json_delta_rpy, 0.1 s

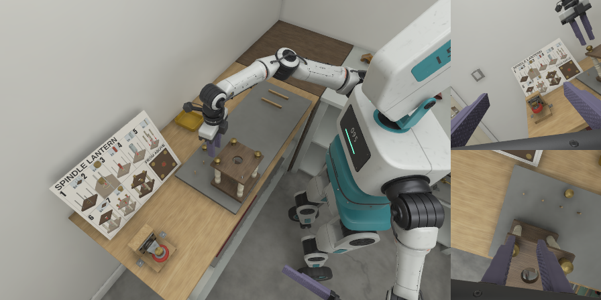R 581 -58 231, 0 0 -100, -40 -92 0, 38. L 418 418 315, 83 -55 -7, -53 -75 -40, 128. Base. Camera 553 500 1012, -1 -58 -82, -100 0 2

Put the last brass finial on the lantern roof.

{"right": {"position": {"x": 8.4, "y": -21.5, "z": -5.0}, "rotation": {"roll": 0.1, "pitch": -0.1, "yaw": 2.9}, "grip": 0.37}}
